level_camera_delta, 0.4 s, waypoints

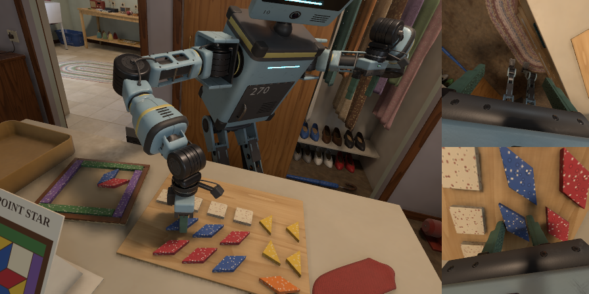R -43 556 481, 0 100 0, 8 0 -100, 42. L 526 250 848, 0 100 0, -85 0 -52, 110. Base. Camera 1362, 6 53 85, 99 -11 0

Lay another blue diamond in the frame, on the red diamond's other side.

R500500500500500500496 L500500500 B500500500
